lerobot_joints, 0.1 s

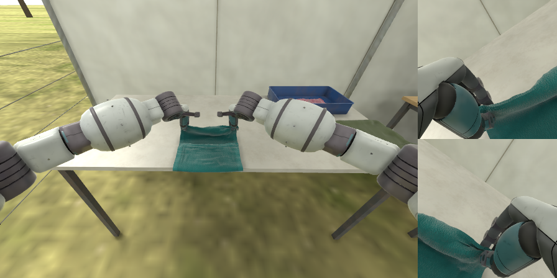R joints 100 36 -75 90 33 -65 61, 923 -119 76, 19 -1 -98, 98 -1 19, 1, tips 22 52 151, 30 75 155, 6 72 154. L joints 102 37 -77 91 34 -64 61, 920 120 76, 19 0 -98, -98 0 -19, 2, tips 23 -51 150, 30 -74 154, 6 -74 153. Torso joints 394. Base. Head 0 39. Camera 235 0 555, 78 0 -63, 0 -100 0
{"right_j1.pos": 100.2, "right_j2.pos": 35.8, "right_j3.pos": -75.2, "right_j4.pos": 90.1, "right_j5.pos": 33.1, "right_j6.pos": -65.1, "right_j7.pos": 60.8, "right_grip.pos": 1, "right_thumb_x.pos": 22.4, "right_thumb_y.pos": 52.1, "right_thumb_z.pos": 151.5, "right_index_x.pos": 29.6, "right_index_y.pos": 74.9, "right_index_z.pos": 155.1, "right_middle_x.pos": 5.7, "right_middle_y.pos": 71.6, "right_middle_z.pos": 153.8, "left_j1.pos": 101.6, "left_j2.pos": 36.6, "left_j3.pos": -77.4, "left_j4.pos": 90.6, "left_j5.pos": 34.2, "left_j6.pos": -63.9, "left_j7.pos": 61.4, "left_grip.pos": 2, "left_thumb_x.pos": 23.2, "left_thumb_y.pos": -51.3, "left_thumb_z.pos": 150.4, "left_index_x.pos": 30.0, "left_index_y.pos": -74.2, "left_index_z.pos": 153.9, "left_middle_x.pos": 6.2, "left_middle_y.pos": -73.7, "left_middle_z.pos": 153.1, "t1.pos": 393.8, "forward.pos": 0.0, "left.pos": 0.0, "turn_left.pos": 0.0, "pan.pos": 0.1, "tilt.pos": 39.0}

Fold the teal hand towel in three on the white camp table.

{"right_j1.pos": 98.6, "right_j2.pos": 38.0, "right_j3.pos": -75.0, "right_j4.pos": 95.5, "right_j5.pos": 27.5, "right_j6.pos": -65.5, "right_j7.pos": 64.8, "right_grip.pos": 0, "right_thumb_x.pos": 24.5, "right_thumb_y.pos": 69.4, "right_thumb_z.pos": 144.2, "right_index_x.pos": 29.2, "right_index_y.pos": 57.4, "right_index_z.pos": 148.7, "right_middle_x.pos": 5.9, "right_middle_y.pos": 65.9, "right_middle_z.pos": 151.3, "left_j1.pos": 100.1, "left_j2.pos": 38.7, "left_j3.pos": -77.0, "left_j4.pos": 95.8, "left_j5.pos": 29.0, "left_j6.pos": -64.4, "left_j7.pos": 65.2, "left_grip.pos": 0, "left_thumb_x.pos": 24.1, "left_thumb_y.pos": -66.7, "left_thumb_z.pos": 144.2, "left_index_x.pos": 29.6, "left_index_y.pos": -60.6, "left_index_z.pos": 149.4, "left_middle_x.pos": 6.2, "left_middle_y.pos": -68.9, "left_middle_z.pos": 151.1, "t1.pos": 393.7, "forward.pos": 0.0, "left.pos": 0.1, "turn_left.pos": 0.0, "pan.pos": 0.1, "tilt.pos": 39.0}
